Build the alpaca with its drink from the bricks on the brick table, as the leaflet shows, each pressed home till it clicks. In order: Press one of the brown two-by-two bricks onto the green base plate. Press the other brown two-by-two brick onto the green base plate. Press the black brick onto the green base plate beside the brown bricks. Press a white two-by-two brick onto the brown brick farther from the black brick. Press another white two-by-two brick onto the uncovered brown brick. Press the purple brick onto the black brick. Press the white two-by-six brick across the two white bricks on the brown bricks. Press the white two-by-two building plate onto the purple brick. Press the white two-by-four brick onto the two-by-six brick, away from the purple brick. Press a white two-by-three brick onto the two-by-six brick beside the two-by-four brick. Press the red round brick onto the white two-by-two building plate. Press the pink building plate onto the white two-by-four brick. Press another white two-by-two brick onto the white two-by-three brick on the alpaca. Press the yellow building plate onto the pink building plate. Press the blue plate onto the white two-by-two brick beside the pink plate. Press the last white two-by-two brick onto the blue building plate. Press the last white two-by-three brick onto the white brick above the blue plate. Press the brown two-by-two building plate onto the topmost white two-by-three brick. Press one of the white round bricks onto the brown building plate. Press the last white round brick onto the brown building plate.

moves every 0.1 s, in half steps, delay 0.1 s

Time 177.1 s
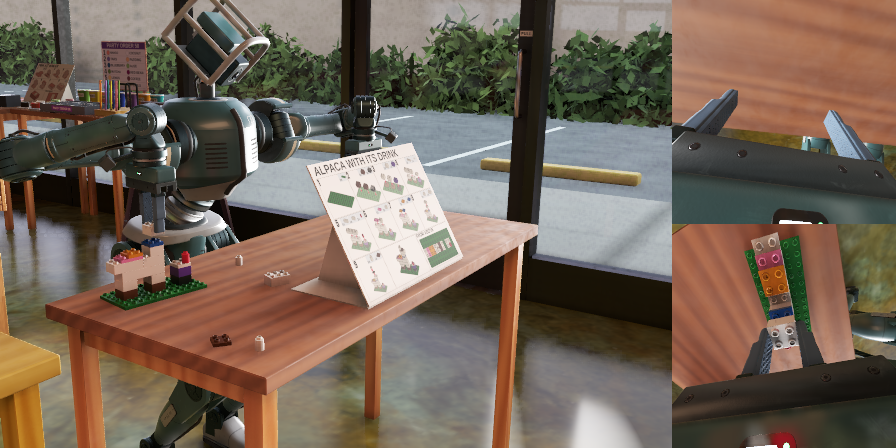C514 R410591607500600500428500569030e340557622 L521597759500600500436500424110e509560831

hold
R498506498
R494510495502502500500
R494510495
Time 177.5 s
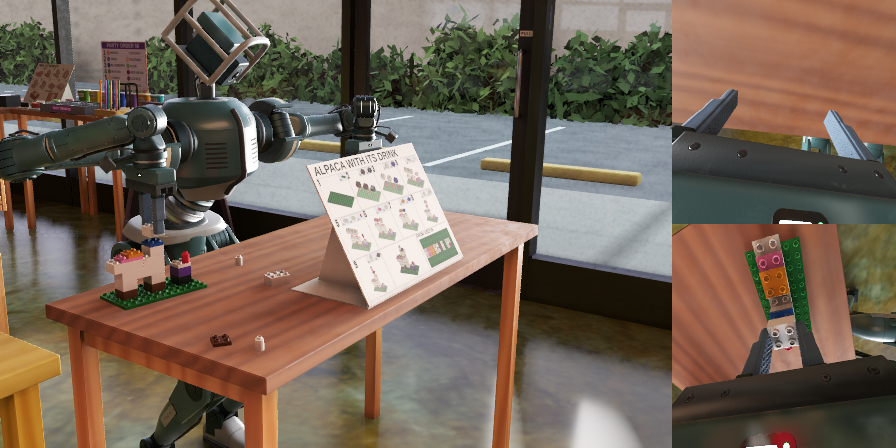C514 R410592606500600500428500569030e340558622 L521597759500600500436500424110e509560831

R498508498
R502508500
R502506500
R500506500
